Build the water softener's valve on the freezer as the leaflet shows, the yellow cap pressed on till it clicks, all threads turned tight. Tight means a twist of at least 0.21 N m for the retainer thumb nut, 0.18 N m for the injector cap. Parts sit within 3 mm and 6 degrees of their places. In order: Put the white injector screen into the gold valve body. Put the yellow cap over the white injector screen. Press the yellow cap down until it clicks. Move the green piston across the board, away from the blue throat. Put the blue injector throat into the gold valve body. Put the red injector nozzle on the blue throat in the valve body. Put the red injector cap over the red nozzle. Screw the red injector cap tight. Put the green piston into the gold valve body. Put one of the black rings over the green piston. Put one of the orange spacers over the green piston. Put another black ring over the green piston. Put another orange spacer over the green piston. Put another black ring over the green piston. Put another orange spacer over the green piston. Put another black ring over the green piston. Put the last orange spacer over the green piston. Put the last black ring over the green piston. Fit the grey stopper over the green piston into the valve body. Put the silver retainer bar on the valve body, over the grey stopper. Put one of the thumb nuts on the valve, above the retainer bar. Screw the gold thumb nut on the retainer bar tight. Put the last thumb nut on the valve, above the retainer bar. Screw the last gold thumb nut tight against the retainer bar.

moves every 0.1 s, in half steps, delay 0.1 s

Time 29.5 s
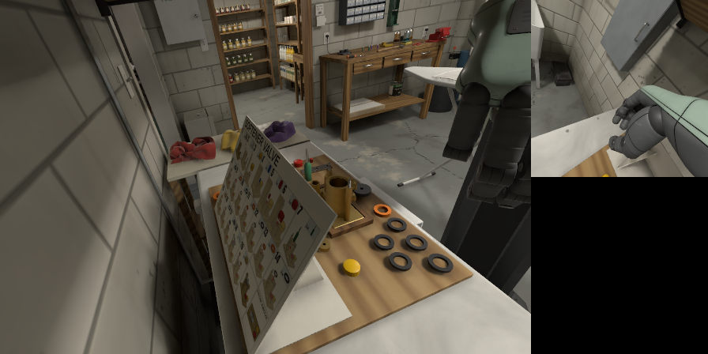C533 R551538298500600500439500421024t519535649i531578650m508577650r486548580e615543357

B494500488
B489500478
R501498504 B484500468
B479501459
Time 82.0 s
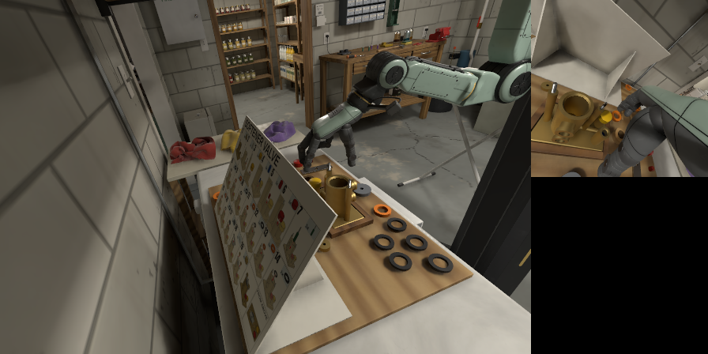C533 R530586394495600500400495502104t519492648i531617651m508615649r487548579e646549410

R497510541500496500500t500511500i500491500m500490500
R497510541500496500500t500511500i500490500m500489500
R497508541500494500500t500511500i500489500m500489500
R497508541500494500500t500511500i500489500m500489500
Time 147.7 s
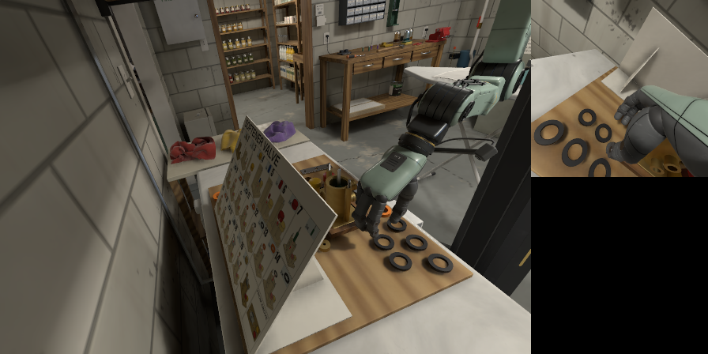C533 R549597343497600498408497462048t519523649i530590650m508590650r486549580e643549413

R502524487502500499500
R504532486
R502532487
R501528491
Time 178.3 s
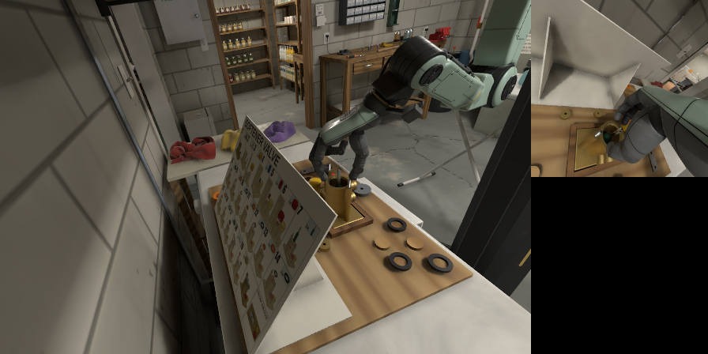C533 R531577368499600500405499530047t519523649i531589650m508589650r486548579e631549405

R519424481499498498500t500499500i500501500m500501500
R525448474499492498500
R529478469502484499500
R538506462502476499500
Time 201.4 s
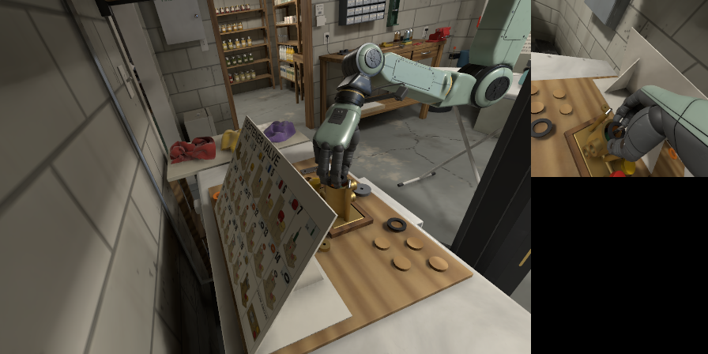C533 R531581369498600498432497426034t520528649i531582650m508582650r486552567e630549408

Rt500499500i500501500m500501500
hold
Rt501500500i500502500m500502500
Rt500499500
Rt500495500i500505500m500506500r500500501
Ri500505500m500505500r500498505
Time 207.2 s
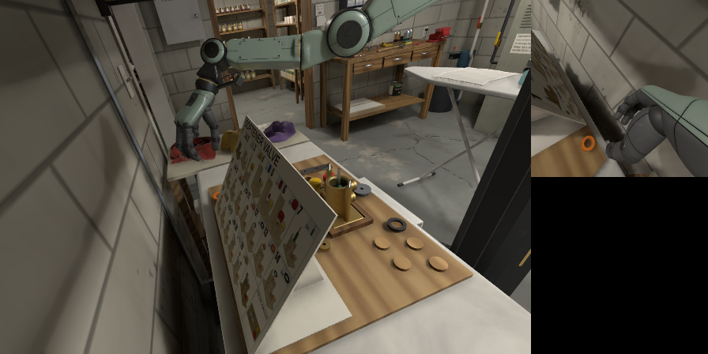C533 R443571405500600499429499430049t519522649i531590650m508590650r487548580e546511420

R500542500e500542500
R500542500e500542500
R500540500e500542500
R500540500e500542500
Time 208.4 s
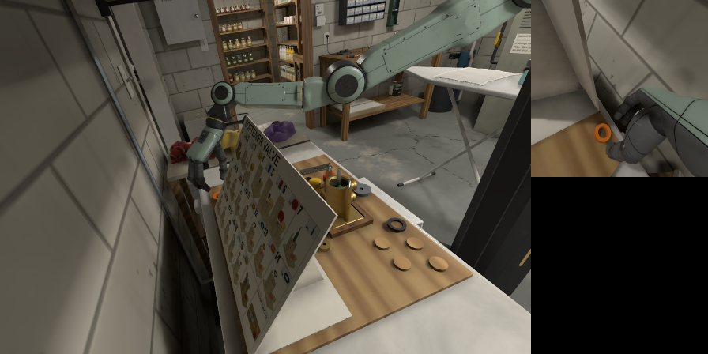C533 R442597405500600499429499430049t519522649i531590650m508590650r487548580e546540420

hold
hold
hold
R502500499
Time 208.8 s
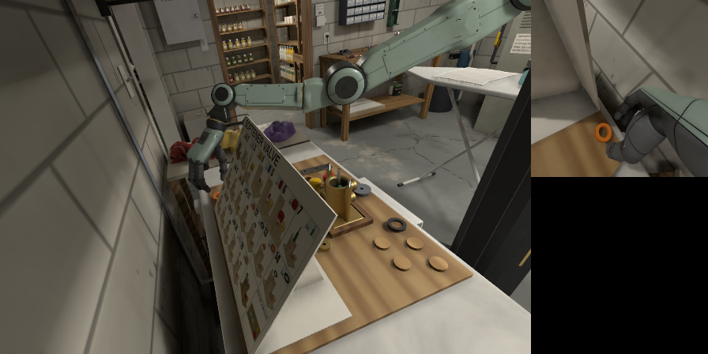C533 R442598405500600499429499430049t519522649i531590650m508590650r487548580e546540420

R501500497
hold
hold
hold
R506520492
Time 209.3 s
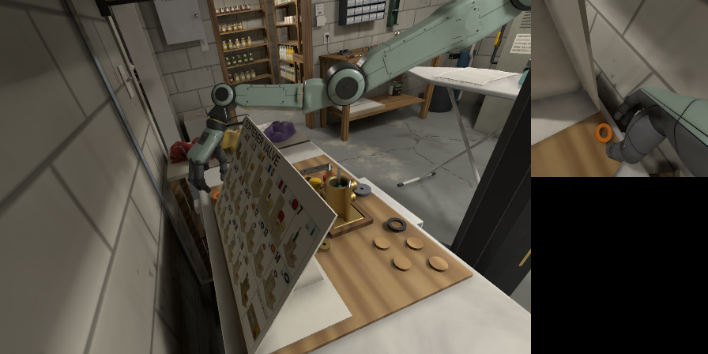C533 R443598404500600499429499430049t519522649i531590650m508590650r487548580e546540420

R511540482502498499500
R509546484
R506538492t500503500i500498500m500498500
R503524497t500506500i500494500m500494500
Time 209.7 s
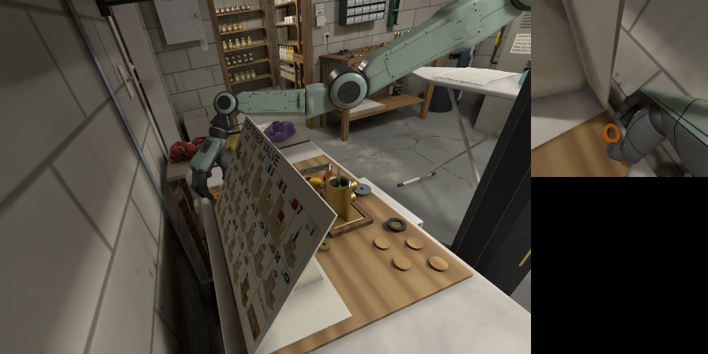C533 R444605402500600500429500429049t519522649i531590650m508590650r487548580e547543418

R500510500t500506500
R500504500t500506500i500494500m500494500
Rt500506500i500494500m500494500
Rt500506500i500494500m500494500
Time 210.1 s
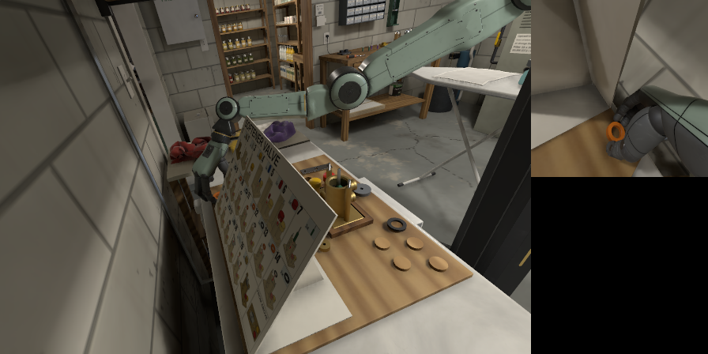C533 R445607401500600500429500429040t520525649i531584650m508584650r487548580e547543418

Rt500508499i500494500m500494500
Rt500503499i500494500m500500499
Rt500508498i499498499m500498499
Rt500512498i499497499m500496499r500500497
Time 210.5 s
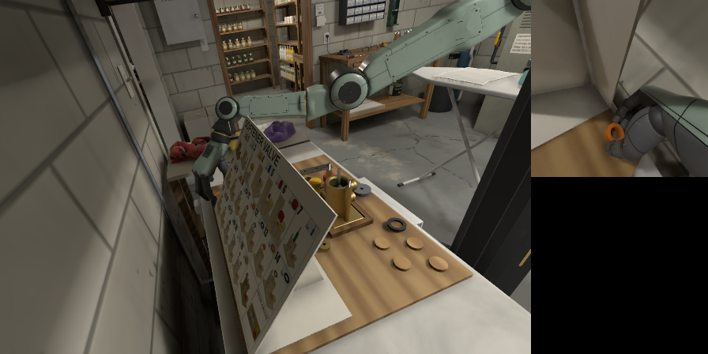C533 R444607401500600500429500429035t520525650i531579651m508580651r487548580e547543418

Rt501516497i499496498m499494498r500500496
R500502500
R500498500r500500496
R497486503i499495499
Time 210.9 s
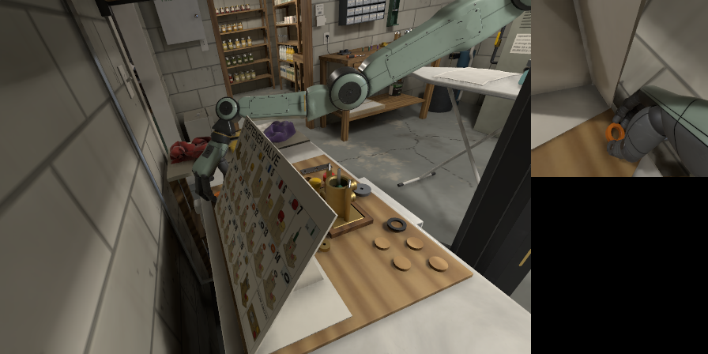C533 R445608401500600500429500429034t519526649i531579650m508580650r487548576e548543418

R494474508t502513498i499494499r500500497
R493468515r500501497
R491474518
R495486510r500501497
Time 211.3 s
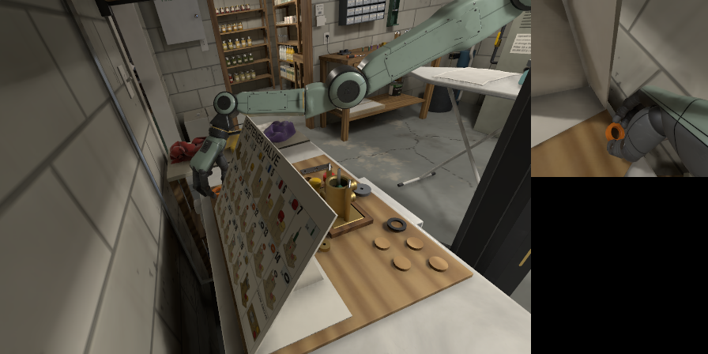C533 R443603403500600500429500429033t520527649i531579650m508580650r487549572e547541419

R499496503
R500500500t501513497r500501497
hold
R500498500
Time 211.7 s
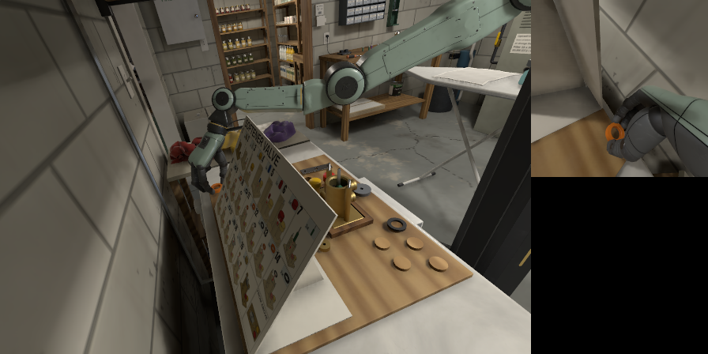C533 R443601404500600500429500429033t520527649i531579650m508580650r487550569e546540420

R500494500r500502499
R500486500e502490499
R502474499e502474499
R502462499e502462499
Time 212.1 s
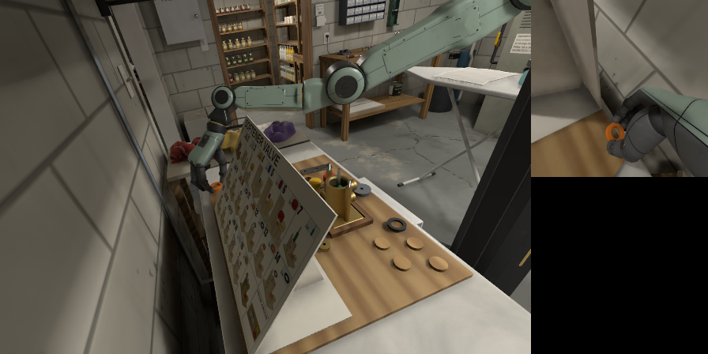C533 R443599404500600500429500429033t520527649i531579650m508580650r486552567e546539420

R500454500e500460500
R500454500e500464500
R500460500e502466499
R500462500e502464499
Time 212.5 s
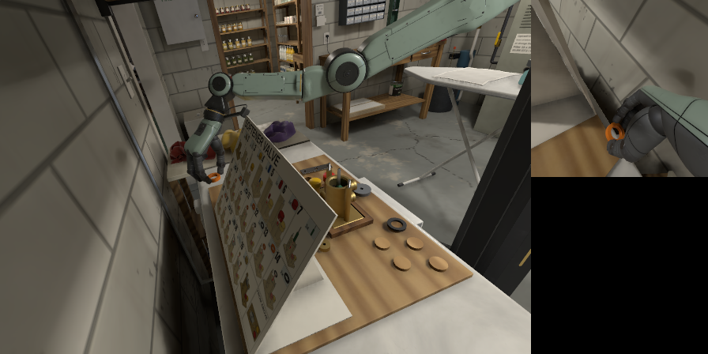C533 R443590404500600500429500429033t520527649i531579650m508580650r486552567e546530420

R500464500e500464500
R500466500e500464500
R500466500t500512498i499493498e500466500
R500468500e502466499
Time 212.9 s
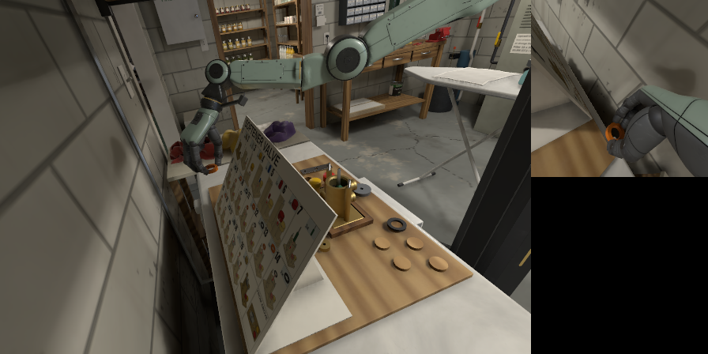C533 R443582404500600500429500429033t520527649i531579650m508580650r486552567e546523420

R500466500e502464499
R500464500e500464500
R500464500e500466500
R500468500e502468499
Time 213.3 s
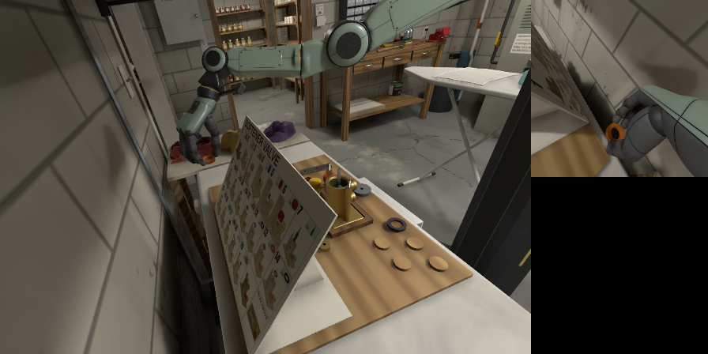C533 R443574404500600500429500429033t519527649i531579650m508580650r486552567e546515420

R500468500e502468499
R500468500e502466499
R500466500e502466499
R500468500e502466499
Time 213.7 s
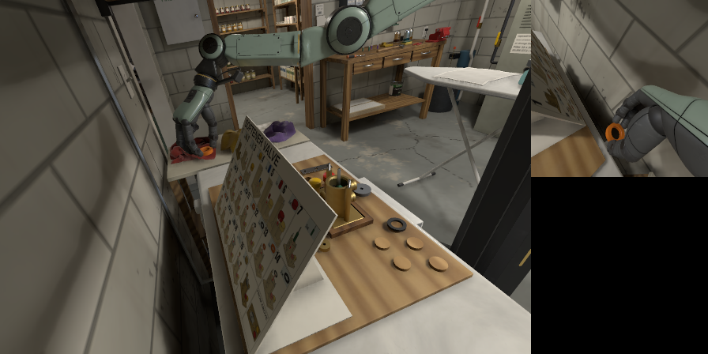C533 R443566404500600500429500429033t519527649i531579650m508580650r486552567e546507420

R500466500e502466499
R500466500e502466499
R500466500e502466499
R502466499e502466499
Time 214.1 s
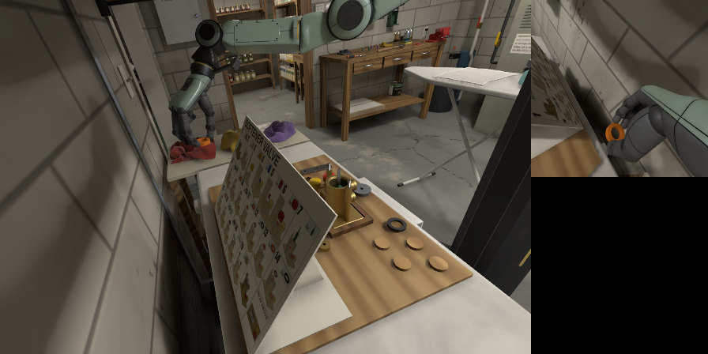C533 R443559404500600500429500429033t519527649i531579650m508580650r486552567e546500420

R500470500e502464499
R500480500e500466500
R500490500e502480499
hold
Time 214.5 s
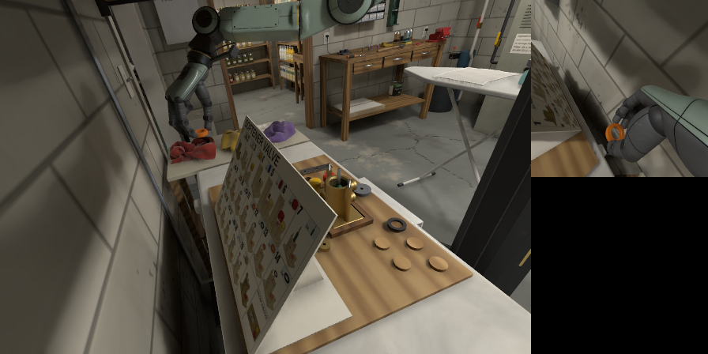C533 R443553404500600500429500429033t519527649i531579650m508580650r486552567e546492420

hold
hold
hold
R518500511
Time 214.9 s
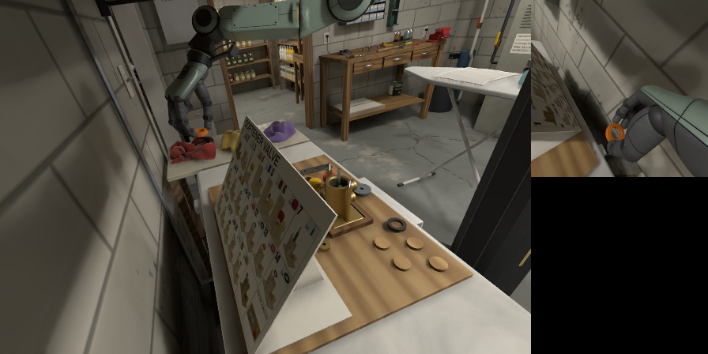C533 R443552404500600500429500429033t519527649i531579650m508580650r486552567e546491420

R539502520
R554506528
R565506535
R571508539
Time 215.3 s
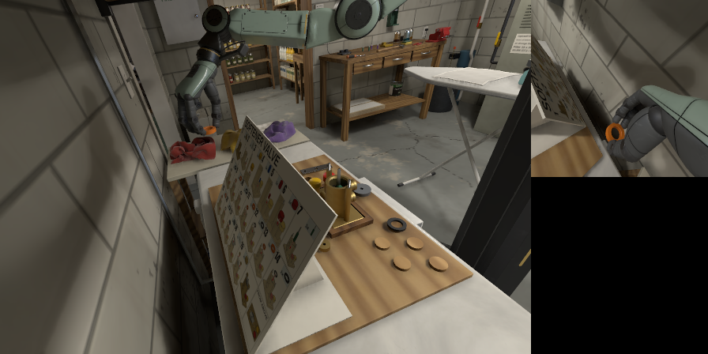C533 R450553408499600500429500429033t519527649i531579650m508580650r486552567e553503421

R578508543
R586510547
R592512546
R593510544t502513498m501494498
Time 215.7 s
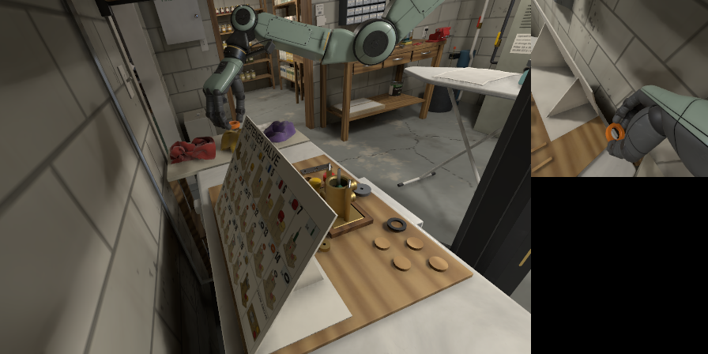C533 R467555418499600500429499429033t519527649i531579650m508580650r486552567e567519425

R596510533
R595512512
R590514479499502498500
R583514452499506498500
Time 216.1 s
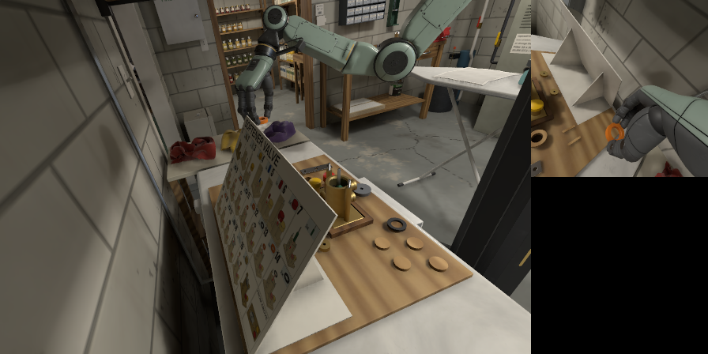C533 R488557424499600500429499429033t519526649i531579650m509580650r486552567e583532426

R571512429499506498500
R560512418499504498500
R555512413499504498500
R553510414499504498500
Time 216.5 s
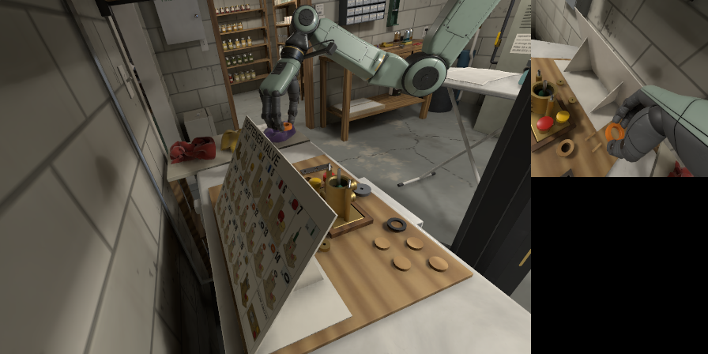C533 R504560410499600500426499432033t519526649i531579650m509580650r486552567e599541418

R553510414499504498500
R555512413499506498500
R555512415
R554510416498504501500
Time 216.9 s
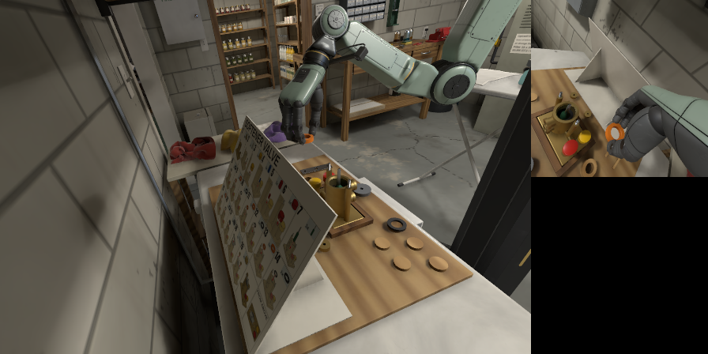C533 R516562391499600501423500436033t519526649i531579650m509580650r486552567e612546410

R552510417498504501500
R547512422497504499500
R534518446
R519526470500502500500
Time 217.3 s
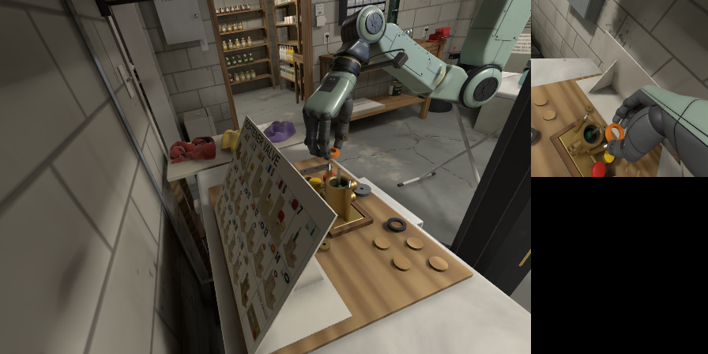C533 R528565373499600500421500438033t519526649i531579650m509580650r486552567e624549407

R508530487
R501534497
R500542500
R500548500
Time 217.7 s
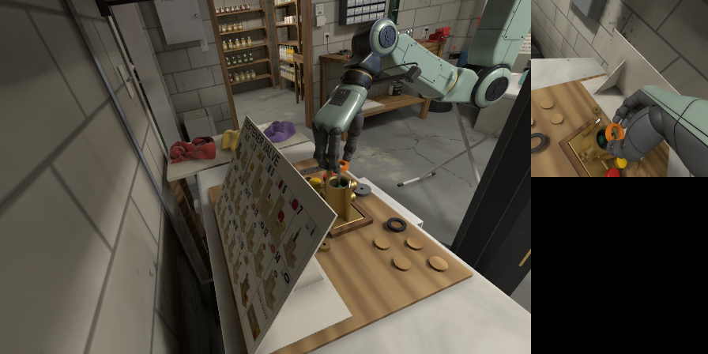C533 R531572368499600500421500439033t519526649i531579650m509580650r486552567e629549407

R500540500
R501526502
R501512502
hold
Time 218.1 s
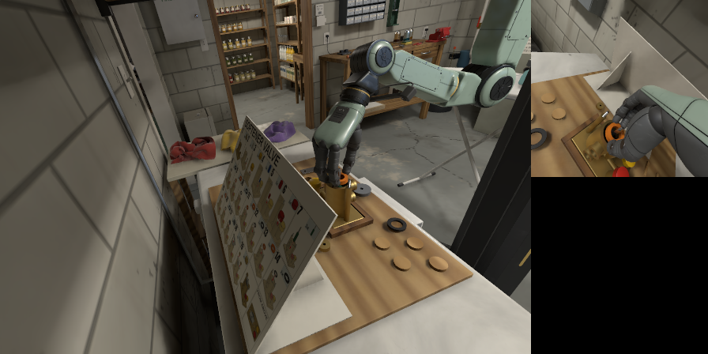C533 R531580368500600500421500439033t519526649i531579650m509580650r486552567e632549408

R500500500
hold
Rt502509499i499495499m499496499
Rt501503500i500499500m500499500
Rt500499500i500501500m500501500
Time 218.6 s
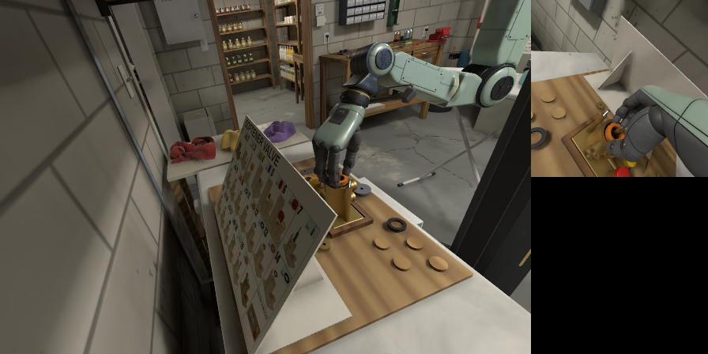C533 R531581368499600500421500439034t520526649i531579650m508580650r486552567e632549408

hold
Ri500501500m500501500
Rt500499500i500501500m500501500
Rt500497500i500504500m500504500
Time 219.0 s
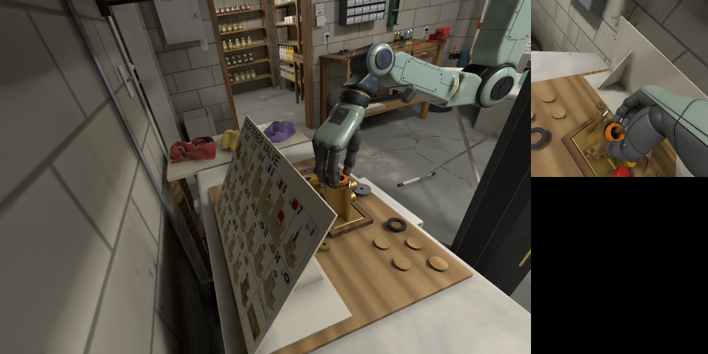C533 R531581368499600500421500439037t520524649i531580650m508581650r486552567e632549408

Rt500494500i500510500m500508500r500498504
Rt500497500r500499506
Rt500501500i500505500m500504500r500499506
Rr500499506
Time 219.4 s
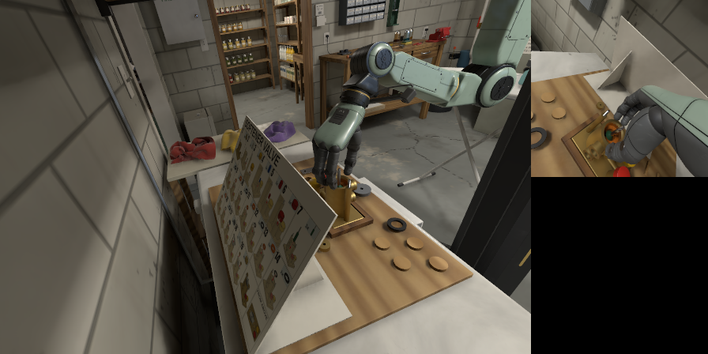C533 R531581369499600500421500439050t520520649i531589650m509589650r487551572e632549408

Ri500499500r500498505
Rt500502500r500498505
hold
hold
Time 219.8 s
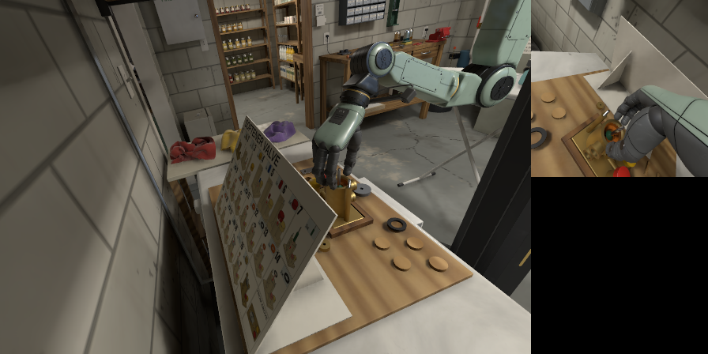C533 R531581368499600500421500439047t520523649i531589650m509589650r487549578e632549408

R500476500r500500501
R500450500
R505428496
R513418494t500499500
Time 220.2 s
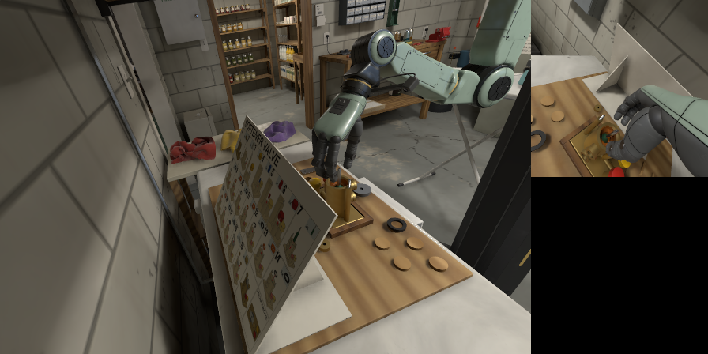C533 R531573368499600500421499439046t520524649i531589650m509589650r487548580e630549408

R525436487499496498500i500501500m500501500
R540468480499490498500
R550508474498480501500
R554544473498474501500
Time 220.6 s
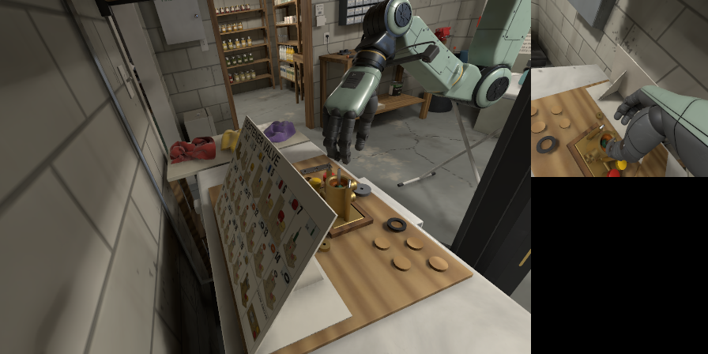C533 R538562365499600500424499435047t520523649i531590650m509590650r487548580e628549407

R554566473498476501500
R552574474500480500500
R551578476500482500500
R551578476498484501500
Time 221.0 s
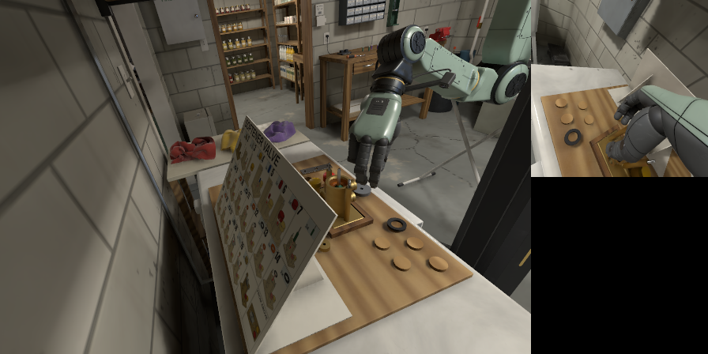C533 R550577359499600500437499422048t520523649i531590650m509590650r487548580e641550410

R547574477498484501500
R540568480498486501500
R523556488498492501500
R511544496
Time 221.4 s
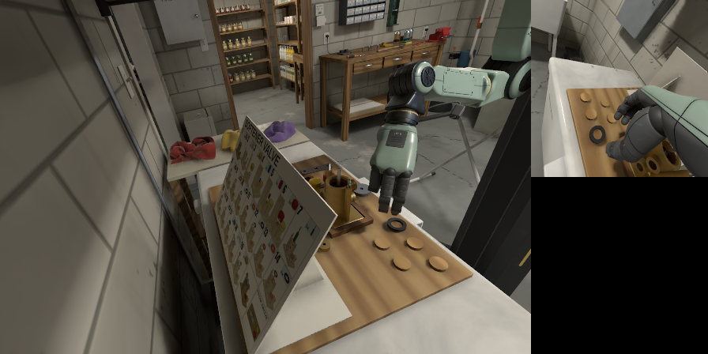C533 R559593354499600499446498416048t520523649i531590650m509590650r487548580e651549414

R502524499
R500508500
hold
hold
hold
